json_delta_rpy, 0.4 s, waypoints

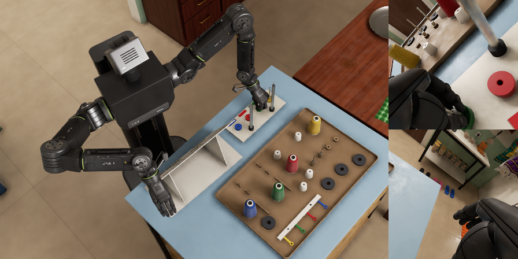R 534 -120 318, 0 0 -100, 100 0 0, 81, tips 13 -10 103, 18 89 104, 3 90 105, -11 90 102, -24 88 86. L 221 493 37, -7 3 -100, -97 -24 6, 4, tips 13 -29 105, 20 -44 104, 4 -48 105, -9 -36 47, -18 -35 43. Base. Camera 1193 -208 1763, -50 19 -84, 50 86 -11

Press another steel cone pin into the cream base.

{"right": {"position": {"x": 1.0, "y": 2.2, "z": -0.1}, "rotation": {"roll": -0.1, "pitch": 0.0, "yaw": 0.0}}, "left": {"position": {"x": 0.0, "y": 1.0, "z": 3.6}, "rotation": {"roll": -0.3, "pitch": 0.2, "yaw": 0.0}, "grip": 0.00, "thumb": {"thumb_x": 1.0, "thumb_y": -17.9, "thumb_z": -6.9}, "index": {"index_x": -1.8, "index_y": 4.0, "index_z": -1.9}, "middle": {"middle_x": 0.9, "middle_y": 8.2, "middle_z": -3.0}, "ring": {"ring_x": -0.3, "ring_y": 0.6, "ring_z": -0.2}, "little": {"little_x": 0.4, "little_y": 0.0, "little_z": -0.1}}}
